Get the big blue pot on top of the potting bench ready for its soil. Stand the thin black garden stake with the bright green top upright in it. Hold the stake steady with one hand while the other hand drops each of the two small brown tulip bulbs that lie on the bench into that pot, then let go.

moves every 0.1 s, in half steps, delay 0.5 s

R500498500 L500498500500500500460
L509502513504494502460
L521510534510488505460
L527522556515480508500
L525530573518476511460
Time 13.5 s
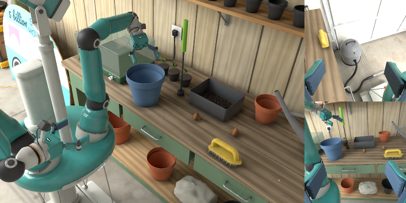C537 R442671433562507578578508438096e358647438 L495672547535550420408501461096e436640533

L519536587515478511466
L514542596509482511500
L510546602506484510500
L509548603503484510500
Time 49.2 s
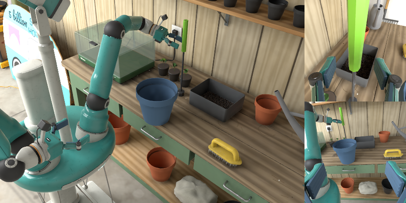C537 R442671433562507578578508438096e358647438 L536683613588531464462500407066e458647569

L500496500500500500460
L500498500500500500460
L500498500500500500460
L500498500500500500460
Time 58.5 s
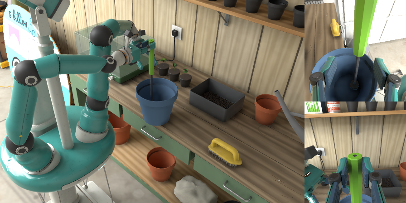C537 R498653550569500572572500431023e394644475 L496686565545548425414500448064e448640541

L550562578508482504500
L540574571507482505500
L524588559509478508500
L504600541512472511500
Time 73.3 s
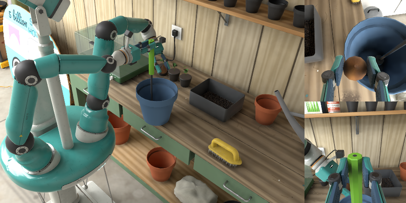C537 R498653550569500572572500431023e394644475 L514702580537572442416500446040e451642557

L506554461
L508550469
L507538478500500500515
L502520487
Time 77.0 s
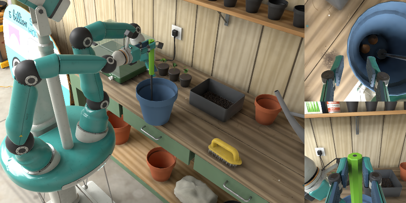C537 R498653550569499572572500431023e394644475 L502706582541591493486499401040e428640536

L500498500
hold
hold
hold
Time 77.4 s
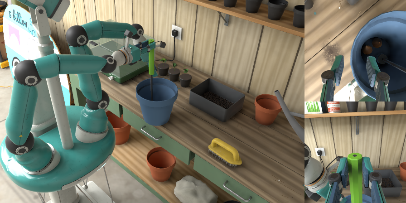C537 R498653550569500572572500431023e394644475 L503706583538593502507499400040e423640541

L500516500500500500494
L503532500
L504542502
L504542502500502500500
L504536502
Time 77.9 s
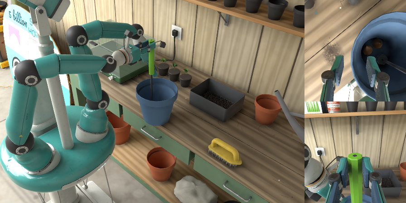C537 R498653550569500572572500431023e394644475 L503706583538593502508499400040e423640541

L503528500
L500516500
hold
L500498500
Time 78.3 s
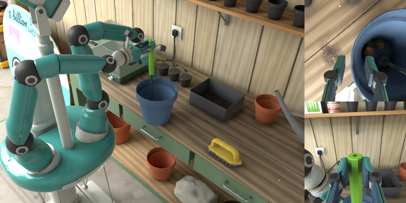C537 R498653550569500572572500431023e394644475 L503713583537593502508499400034e425640542

L500498500498500501466
hold
L500498500500500500500
hold
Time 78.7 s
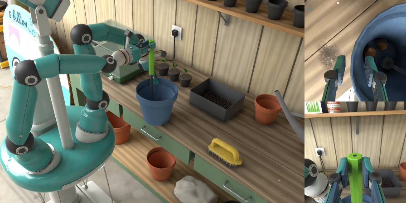C537 R498653550569500572572500431023e394644475 L504719583537593502507499400034e427640543

hold
hold
hold
hold
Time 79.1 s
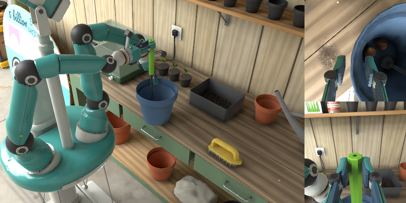C537 R498653550569500572572500431023e394644475 L504719583537593501507498400034e428640543

hold
hold
L504498502502500499500
L503498503500506497500
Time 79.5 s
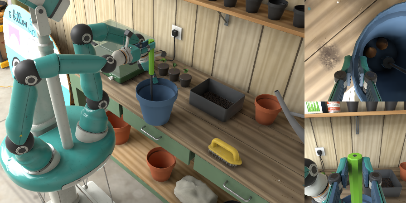C537 R497653550569500572572500431023e394644475 L504719583537593501506498400010e428640543

L501498504499508498500
L501496504500508500500
L501496504
hold
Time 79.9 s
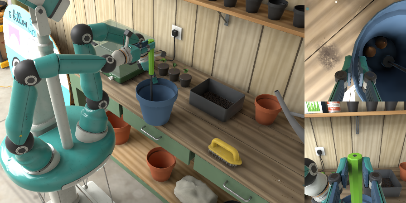C537 R497653550569500572572500431023e394644475 L503719583537593500505498400009e428640543

L501496504499496498500
hold
L503496503
R501498502498500501540
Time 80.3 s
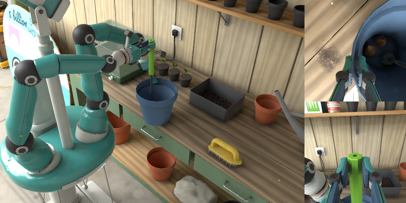C537 R497653550569500572572500431023e394644475 L503719583537593496496498400006e430639542

hold
hold
hold
hold
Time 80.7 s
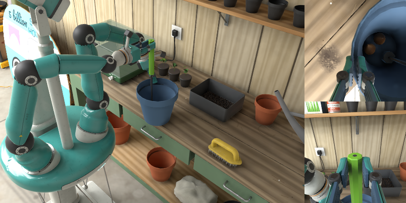C537 R498653550569500572572500431023e394644475 L503719583537593496495497400005e430639542

hold
R496498498
R483498483
R469498466
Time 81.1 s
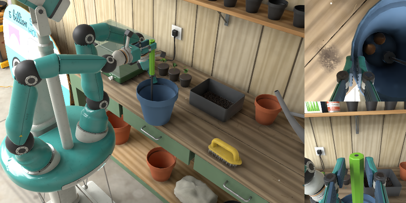C537 R498653550569500572572500431040e394644475 L503719583537593496495498400005e430639542

R460498453498502501500
R456500445497504503500
R453502432494506508500
R451504421489510512500
